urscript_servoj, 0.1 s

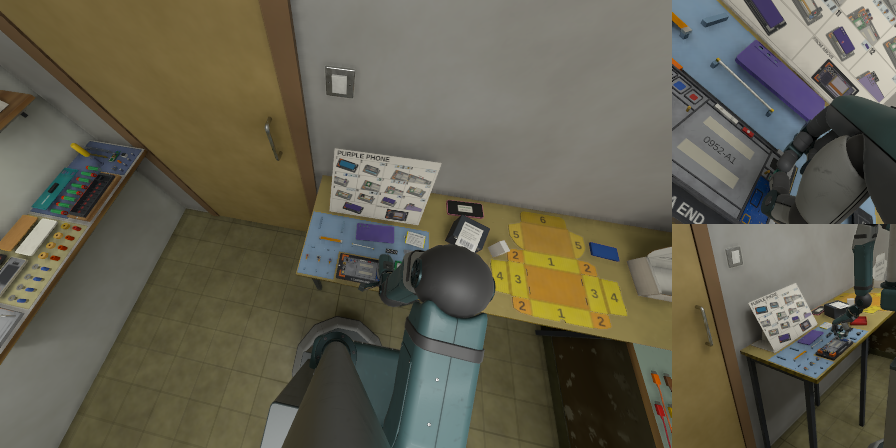R joints -88 61 121 -39 0, 65 455 33, 0 0 -100, 4 100 0, 0, tips 18 35 106, 19 54 108, 6 44 67. Torso joints 802. Base. Head 100 66. Camera -70 232 908, -7 40 -91, 98 18 0
servoj([-1.5282, 1.0581, 2.1126, -0.6744, -0.0036])
rq_move(255)
set_thumb([0.018, 0.035, 0.106])
set_index([0.019, 0.054, 0.108])
set_middle([0.006, 0.044, 0.067])
set_torso([0.802])
set_base([0.000, 0.000, 0.0000])
set_head([1.7522, 1.1508])

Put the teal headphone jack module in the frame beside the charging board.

servoj([-1.5189, 1.0713, 2.0896, -0.6664, -0.0112])
set_thumb([0.018, 0.038, 0.105])
set_index([0.019, 0.051, 0.107])
set_middle([0.006, 0.044, 0.066])
set_base([0.000, 0.000, -0.0001])
set_head([1.7492, 1.1500])
